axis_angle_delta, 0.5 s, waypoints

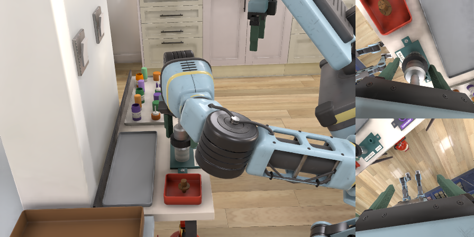R 412 -132 1131, 0 0 -100, 0 -100 0, 110. L 555 140 933, 0 1 -100, 94 -34 -1, 75. Base. Camera 255 940 1477, 31 -81 -49, -94 -34 -3

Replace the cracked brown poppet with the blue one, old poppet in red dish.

left position: -0.1 0.0 0.0; rotation: -0.89 -0.24 -0.40 0.5; gripper: 5.0
base: 0.0 0.0 0.0
